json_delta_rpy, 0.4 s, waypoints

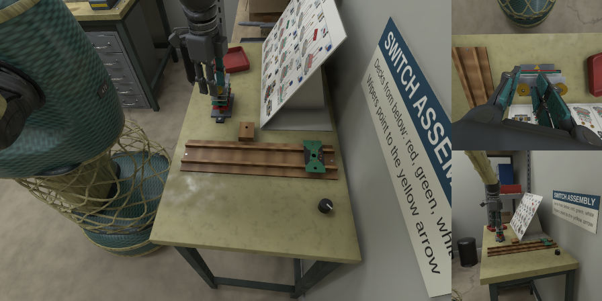R 533 -24 107, 0 -1 -100, 34 94 -1, 32. Camera 642 -550 521, -11 59 -80, 99 7 -8

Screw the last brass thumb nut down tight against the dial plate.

{"arm": {"position": {"x": 1.2, "y": -13.9, "z": -1.0}, "rotation": {"roll": 0.4, "pitch": 0.3, "yaw": 46.8}, "grip": 0.26}}
